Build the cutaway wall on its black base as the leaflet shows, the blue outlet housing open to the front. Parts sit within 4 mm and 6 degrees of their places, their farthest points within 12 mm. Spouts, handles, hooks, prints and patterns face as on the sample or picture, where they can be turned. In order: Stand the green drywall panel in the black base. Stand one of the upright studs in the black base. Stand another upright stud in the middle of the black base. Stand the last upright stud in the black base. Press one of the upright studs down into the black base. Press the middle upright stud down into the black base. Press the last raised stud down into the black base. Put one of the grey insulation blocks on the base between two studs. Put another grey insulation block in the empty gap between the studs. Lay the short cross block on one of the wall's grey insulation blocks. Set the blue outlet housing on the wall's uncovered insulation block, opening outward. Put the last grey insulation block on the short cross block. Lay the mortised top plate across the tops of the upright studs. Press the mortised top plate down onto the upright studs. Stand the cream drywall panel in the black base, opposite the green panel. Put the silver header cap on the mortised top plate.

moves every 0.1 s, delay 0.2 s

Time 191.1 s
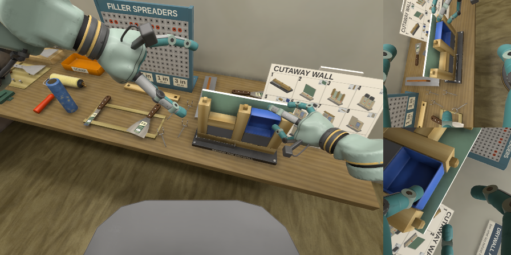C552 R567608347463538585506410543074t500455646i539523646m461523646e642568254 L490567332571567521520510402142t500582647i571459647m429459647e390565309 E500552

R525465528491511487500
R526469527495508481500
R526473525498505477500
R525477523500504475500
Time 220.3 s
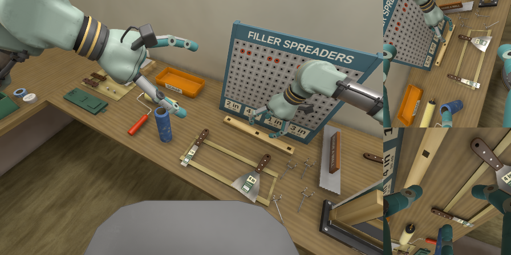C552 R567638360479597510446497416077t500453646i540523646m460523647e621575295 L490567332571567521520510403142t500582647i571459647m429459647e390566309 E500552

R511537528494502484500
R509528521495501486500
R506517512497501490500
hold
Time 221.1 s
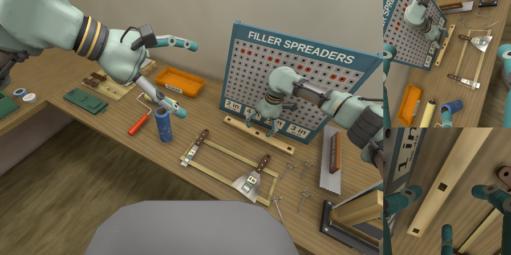C552 R573656373500600500443500418077t500453646i540523646m460523647e600582309 L490567332571567521520510402142t500582647i571459647m429459647e390565309 E500551

R499509499
R499519500t500504500i494497500m506497500
R500528499t500502500i498499500m501499500
R500530499t500505499i493496499m507496499
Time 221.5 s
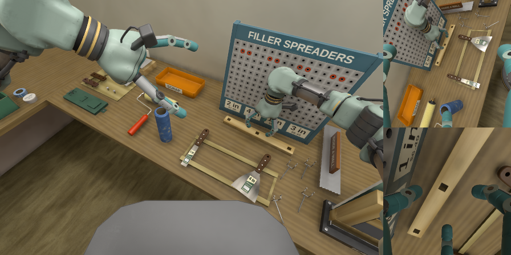C552 R572657373501600500442500418076t500453646i540523646m460523647e600582310 L490567332571567521520510402142t500582647i571459647m429459647e390566309 E500552

R500527499t500499500i501501500m499501500
R500523499501500501500t500499500m498501500
R500519499
R499517499
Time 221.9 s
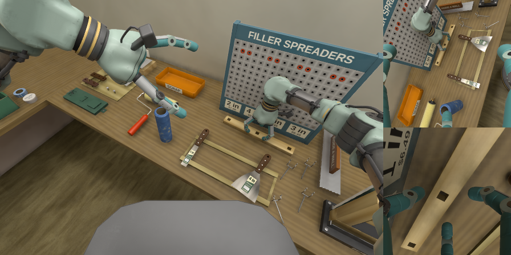C552 R572667374501600500443500418068t500456646i536521646m464521646e597587310 L490567332571567521520510402142t500582647i571459647m429459647e390566309 E500552

R500512499i501500500
hold
hold
Rt500504500i496498500m504498500
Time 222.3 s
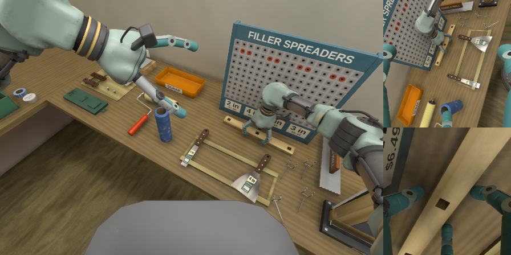C552 R572672374500600501443500418073t500455646i538522647m462522646e594591309 L490567332571567521520510402142t500582647i571459647m429459647e390566309 E500552

Rt500512500i490494500m510494500
Ri490494500m510494500
Rt500511500i490494500m510494500
Rt500502499i496498499m504498499
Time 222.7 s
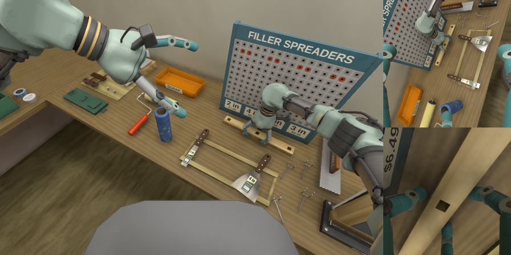C552 R573672374500600501443500418060t500462646i533519647m467519647e594591309 L490567332571567521520510402142t500582647i571459647m429459647e390566309 E500552

Rt500507498i492494497m508494497
Rt500513495i487490494m513491494
Ri489491495m511491495
Rt500517495i490490496m509490496
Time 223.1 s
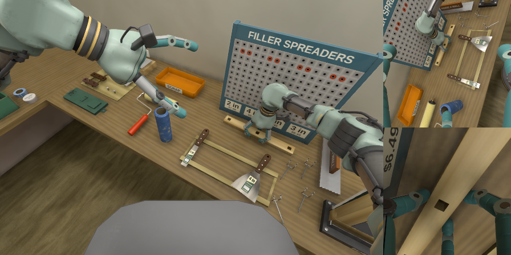C552 R573672374500600501443500418048t500465646i526517646m474517646e594591309 L490567332571567521520510402142t500582647i571459647m429459647e390566309 E500552

Ri495490498m505490498
Rt500515496i497489498m503489498
hold
Ri498488497m502488497
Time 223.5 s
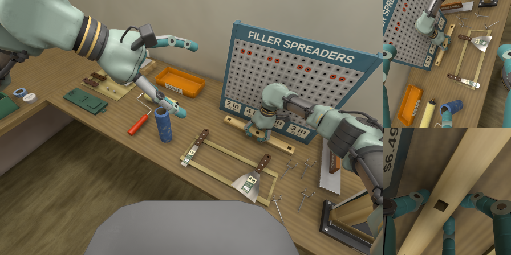C552 R572673374500600501443500418041t500465646i521516644m479516644e594591309 L490567332571567521520510402142t500582647i571459647m429459647e390566309 E500552

hold
hold
R500491498t500517495i499489498m501488498
R500482498
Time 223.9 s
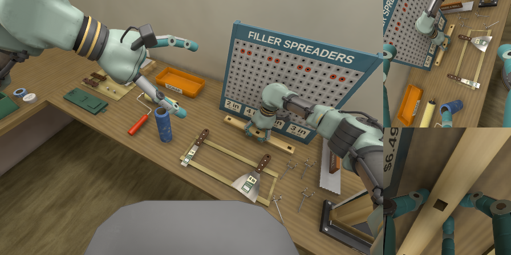C552 R572672374500600501443500418041t500464647i521514644m479514644e594591309 L490567332571567521520510402142t500582647i571459647m429459647e390566309 E500552

R500469496i500489498m500488498
R502459492500499500500t500516495i491493496m509493496e518477499
R505449483
R511443474500497500500
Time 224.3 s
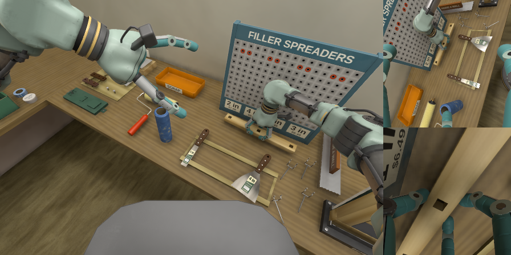C552 R572667373500600501442500418042t500464647i521514644m479514645e596589309 L490567332571567521520510402142t500582647i571459647m429459647e390566309 E500552

R516439468500495500500i495491497m506492497
R520436465499493500500t500516495i497491497m504491497
R522435465499492500500
R524434466499491499500i498490497m503490497
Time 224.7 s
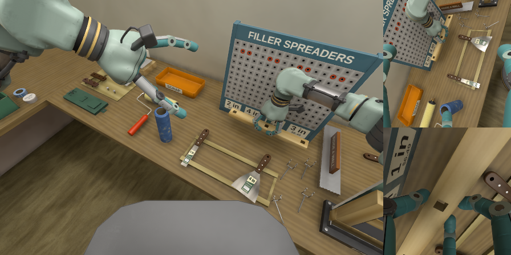C552 R576651366500600501445501416038t500465647i517515644m483515644e607580305 L490567332571567521520510402142t500582647i571459647m429459647e390566309 E500551

R525434467499491499500
R525434467499491499500
R525434467499492500500i495492497m505492497
R525435467499492500500
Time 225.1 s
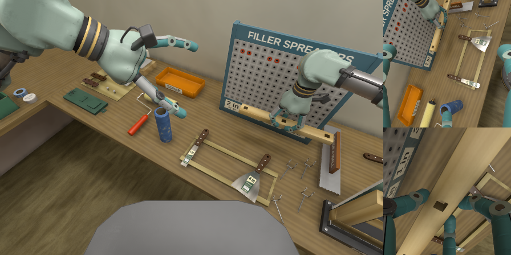C552 R583631356500600501453501412038t500465647i517515643m483515643e619569297 L490567332571567521520510402142t500582647i571459647m429459647e390566309 E500552

R524437468500493500500
R523440469500494500500
R519449473500495500500
R515458477500496500500
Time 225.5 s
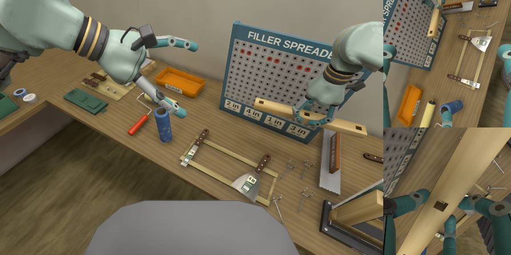C552 R591612347500600501460501408037t500465647i517515643m483515643e628559288 L490567332571567521520510402142t500582647i571459647m429459647e390566309 E500552

R509473485500497500500
hold
R501493496500499500500
hold
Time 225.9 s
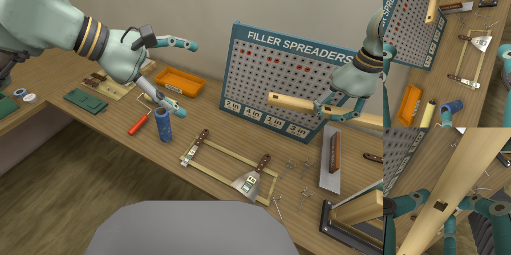C552 R595600341500600501464501407037t500465647i517515643m483515643e633552281 L490567332571567521520510402142t500582647i571459647m429459647e390566309 E500552

hold
hold
hold
B493501495
B481503487
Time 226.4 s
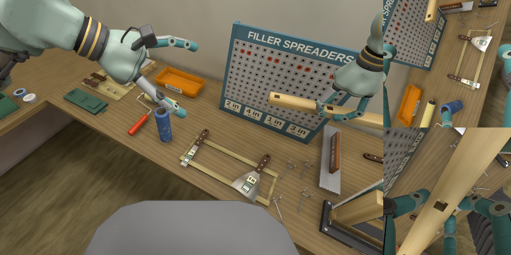C552 R596599340500600501465501406037t500465647i516515643m483515643e633551280 L490567332571567521520510402142t500582647i571459647m429459647e390566309 E500551

B466506477
B454509469
B445511463
B439512459
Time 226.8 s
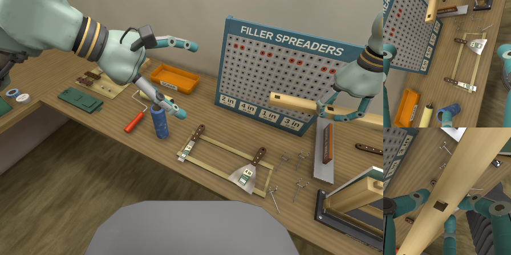C552 R596599338500600501465501406037t500465647i516515643m483515643e633551280 L490568330571567521520510402142t500582647i571459647m429459647e389565306 E500551

B437512457
R498500504 B438512458
B443512461
B451510467
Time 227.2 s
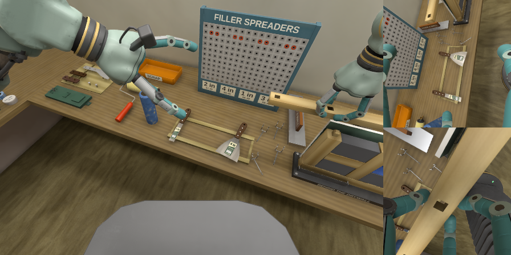C551 R596598340500600502465502406037t500465647i516515643m483515643e632551287 L489567332571567522520511403142t500582647i571459647m429459647e388566312 E500552

B462507474
B475504482
B488502491
hold
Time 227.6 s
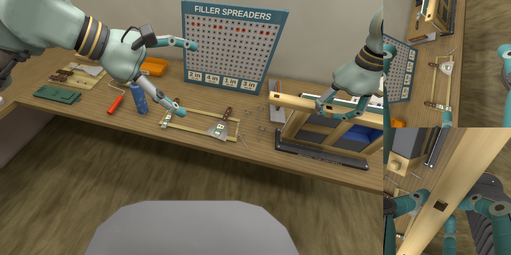C551 R596598341500600502465502406037t500465647i516515643m483515643e633552285 L490567333571567522520511403142t500582647i571459647m429459647e390566312 E500552

hold
hold
hold
hold
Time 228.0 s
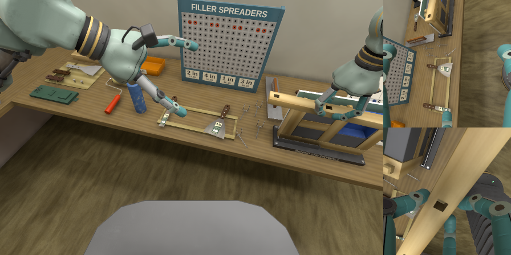C552 R596599341500600501465501406037t500465647i516515643m483515643e632552280 L490568333571567521520510402142t500582647i571459647m429459647e390566308 E500552

hold
hold
hold
hold
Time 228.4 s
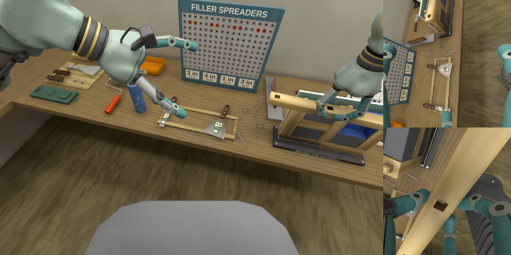C552 R596599340500600502465502406037t500465647i516515643m483515643e633551281 L490567332571567522520511403142t500582647i571459647m429459647e390566309 E500552

R511501505 L499499500
R524502509500499500500
R540504514
R550506519500498501500
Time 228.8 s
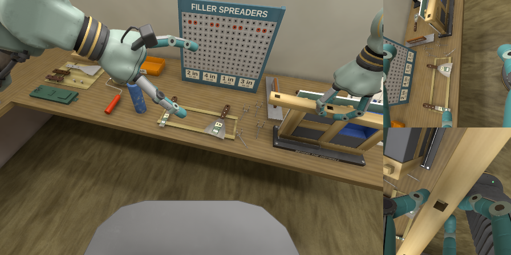C552 R597599341500600501465501406037t500465647i516515643m483515643e633552280 L490567332571567521520510402142t500582647i571459647m429459647e390566309 E500551

R558508521500497501500
R560509522500496500500
R558509520501496499500
R551508517501496499500
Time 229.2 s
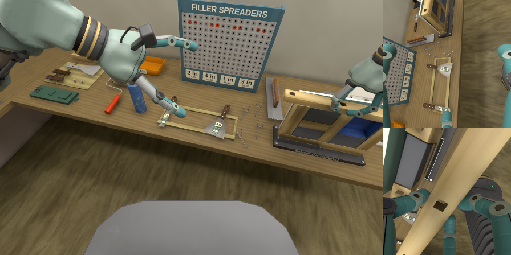C552 R612602347499600501467500406037t500465647i516515643m483515643e633554280 L490567332571567521520510403142t500582647i571459647m429459647e390566309 E500552

R541508512501497499500
R531507509501497499500
R519507505
R510505503
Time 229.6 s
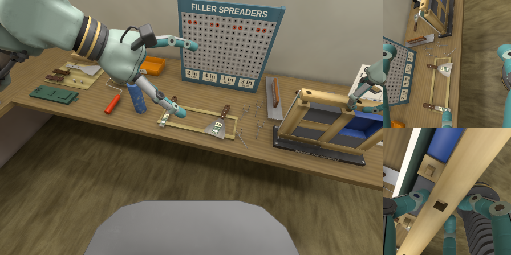C552 R628605352499600501471501404037t500465647i516515643m483515643e632556281 L490567332571567521520510402142t500582647i571459647m429459647e389566309 E500551

R504505501
R500504499
hold
hold
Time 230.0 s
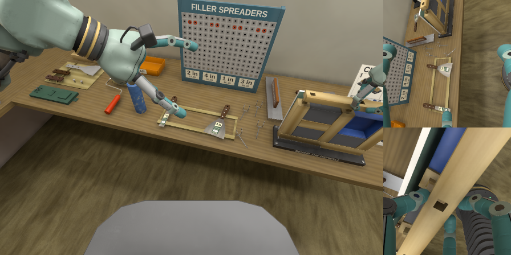C552 R632607354499600501472501404037t500465647i516515643m483515643e631558283 L490567332571567521520510402142t500582647i571459647m429459647e389566309 E500552

hold
R499498499
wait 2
R500500507502499500500
R501501513503499499500
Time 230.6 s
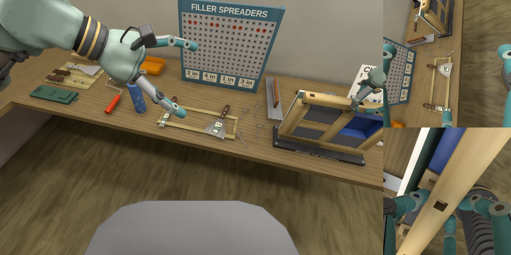C552 R632608354500600501472501404037t500465647i516515643m483515643e632558282 L490567332571567521520510402142t500582647i571459647m429459647e390566309 E500552

R502504516503499499500
R501505513
R501506508
R500506503
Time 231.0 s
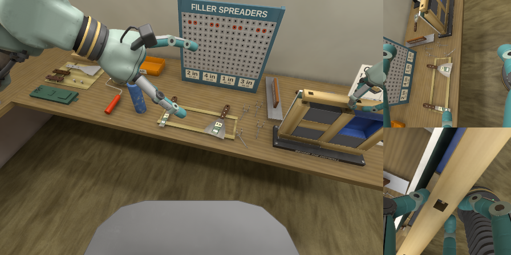C552 R633609358500600504473504404037t500465647i516515643m483515643e630559285 L490567332571567521520510402142t500582647i571459647m429459647e389566309 E500552

R500506500
R499506499
hold
hold
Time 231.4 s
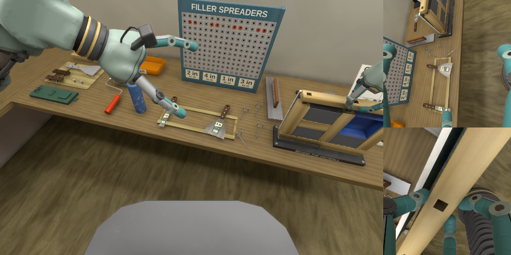C552 R634612359500600504473504404037t500465647i516515643m483515643e629560286 L490567332571567521520510402142t500582647i571459647m429459647e390566309 E500551

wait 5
R498498498
hold
hold
hold
Rt500512497i497494498m503494498
Rt500504499i499498499m501498499
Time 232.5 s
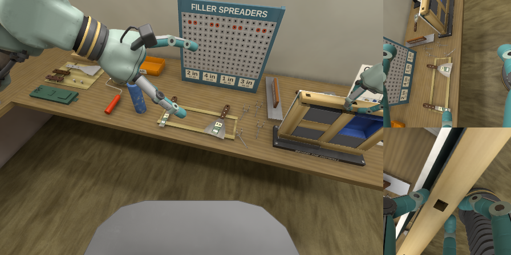C552 R633613359500600504473504404037t500465647i516515643m484515643e629561286 L490567332571567521520510402142t500582647i571459647m429459647e389566309 E500552

Rt500499500i501500500m499500500
Rt500498500i502501500m498501500
Rt500497500i503501500m497501500
Rt500496499i504502500m496502500
Rt500494500i514504502m486504502
Rt500498500i513503503m487503503
Rt500501500i511502502m489502502
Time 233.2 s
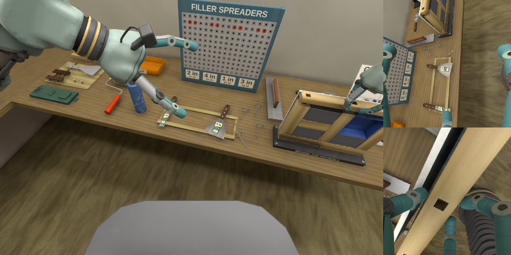C552 R633613359500600504473504404046t500460646i520518643m480518643e629561286 L490567332571567521520510402142t500582647i571459647m429459647e390566309 E500552

Rt500503500i506501501m494501501
Ri503500501
R499494498i502500501m498500501
R499490498
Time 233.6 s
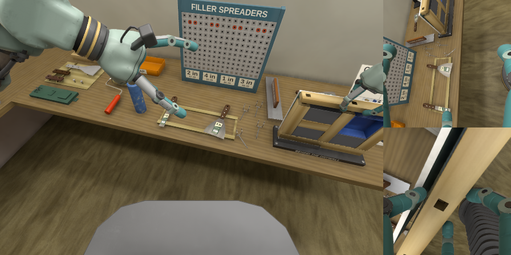C552 R633613359500600504473504404061t500460646i532520646m468520646e629561286 L490567332571567521520510402142t500582647i571459647m429459647e390566309 E500552

R499486499
R499485500501500500500
R501486505503500499500
R503488511506500498500
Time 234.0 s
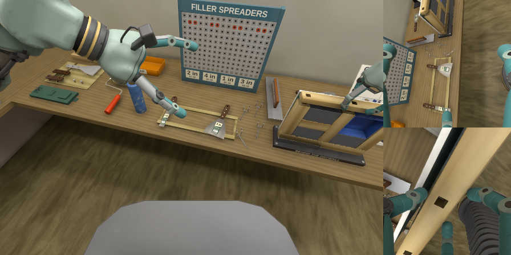C552 R633611359500600504473504404063t500461646i534520647m466520647e629560286 L490567332571567521520510402142t500582647i571459647m429459647e390566309 E500552

R505489515508500497500
R506491517508500497500
R505496512506500498500
R503503507
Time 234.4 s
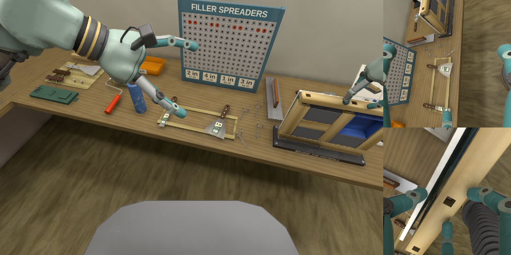C552 R635607363502599510473510404063t500461646i534520647m466520647e629559287 L490567332571567521520510402142t500582647i571459647m429459647e390566309 E500552

R500511502
R499517500
R498518499
R499520499i504500501
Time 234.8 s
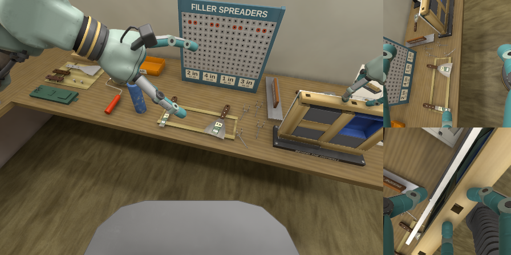C552 R636608366503599514473514405062t500461646i532520646m466520647e628560288 L490567332571567521520510402142t500582647i571459647m429459647e390566309 E500551

R499519500
R500519499m499500500
R500520499m498501501
R501518500i501502502m497502502
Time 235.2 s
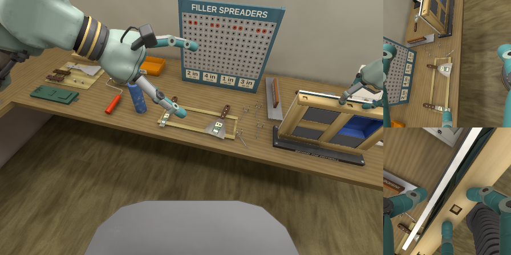C551 R636612367504599514473515405061t500461646i534519645m468519646e629562289 L490567332571567522520510403142t500582647i571459647m429459647e390566310 E500551

R501511501i500503503
R502503501i500504503m496504503
R502494500i500505504m495505503
R501487499
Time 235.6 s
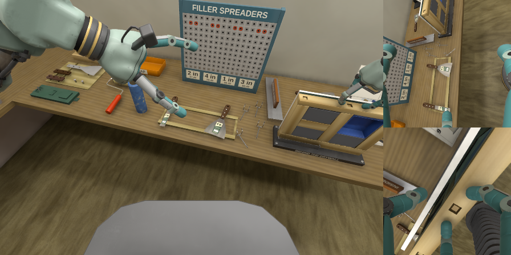C551 R637612367504599513474514405060t500461646i535517645m468517645e629563290 L490567333572566522520510403142t500582647i571459647m429459647e391566310 E500552

R500486498m495503502
Rm498501501
Ri499499499m501499499
Ri499498498m502498499
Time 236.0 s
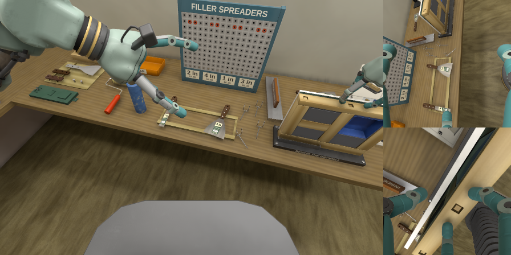C552 R636610366503599513474514405066t500461646i535522648m464522648e627561288 L490567332571567521520510402142t500582647i571459647m429459647e389566308 E500551

Rm502498499
hold
hold
hold
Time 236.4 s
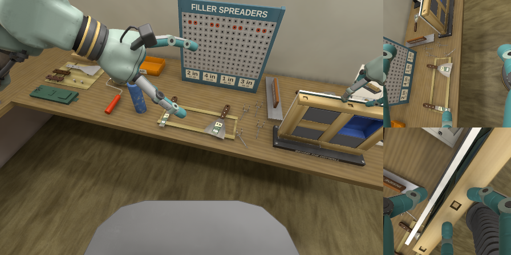C552 R636608366504599514473514405063t500461646i534520647m465520647e628561288 L490567332571567522520510403142t500582647i571459647m429459647e390566309 E500552

R497504501
R496510502e495503507
R495514502e495505507
R497514501e496505506
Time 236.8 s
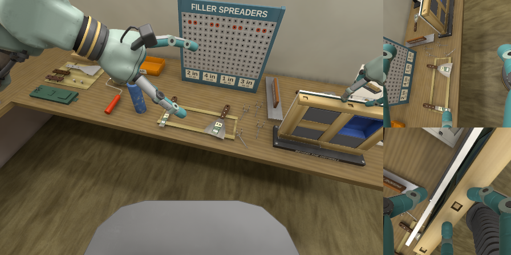C552 R636609366503599514473514405063t500461646i534520646m465520647e628561288 L490567332571567521520510402142t500582647i571459647m429459647e390566309 E500551

R498510500e497504504
R499509499
R500509499i499501501
R502508498
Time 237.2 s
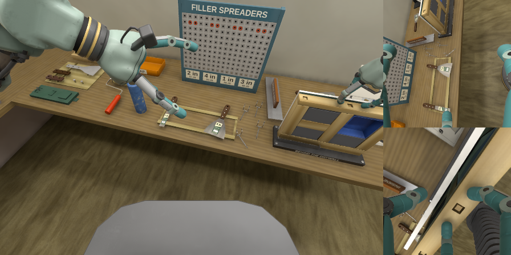C551 R636612367504599514473514405063t500461646i535519646m466519646e628562289 L490567332571567522520510403142t500582647i571459647m429459647e390566310 E500551

R503508498
R504508497i498502502m499502501
Rm500502502
R503507497m500502502
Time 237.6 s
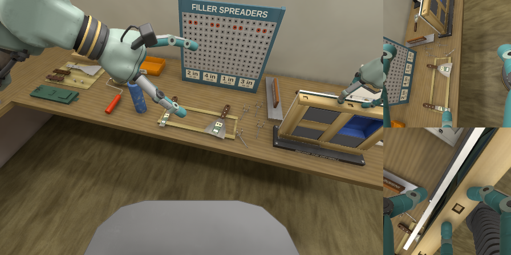C551 R636611367504599514474514405063t500461646i535519645m466519646e628561290 L490567332571567521520510402142t500582647i571459647m429459647e390566310 E500552

R502504497i500502502
R502500497i500503502
R502494498m502503501
R501489498
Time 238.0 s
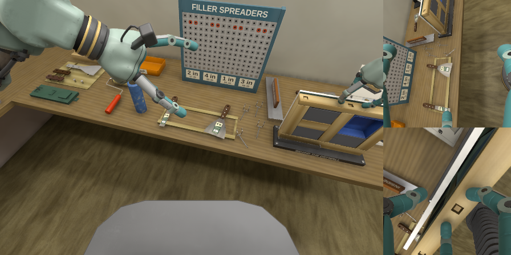C552 R636611367503599514473514405062t500461646i533519646m464519647e628561289 L490567332571567521520510402142t500582647i571459647m429459647e390566310 E500552

R501488497i502503501
R499489497i502501500m501500500
Ri501499499m500499499
hold
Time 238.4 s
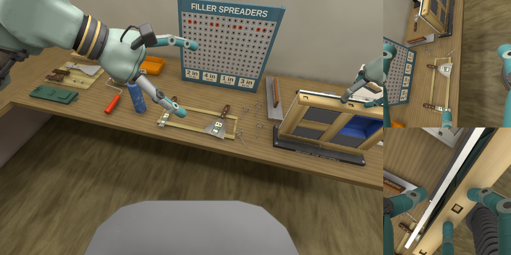C552 R636609366503599514473514405063t500461646i534521648m466521647e628560288 L490567332571567521520510402142t500582647i571459647m429459647e389565309 E500551

Rm499499499
hold
R496498499t500504500i496497500m503497500
R484496500497500501500t500505500i495497500
